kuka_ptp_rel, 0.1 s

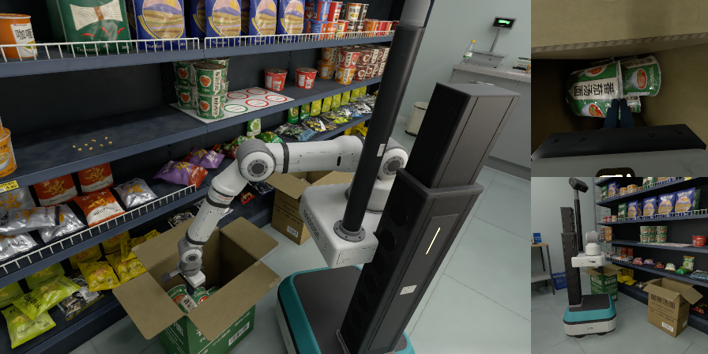R joints -87 84 70 -10 23 -25, 106 603 397, 7 4 -100, 84 53 8, 4. Torso joints 366. Base. Camera -624 585 1330, 81 -25 -52, -25 -96 8

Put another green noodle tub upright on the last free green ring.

PTP_REL {A1 -0.25, A2 -2.96, A3 2.92, A4 -4.02, A5 -0.09, A6 3.93}
GRIP(0.0)
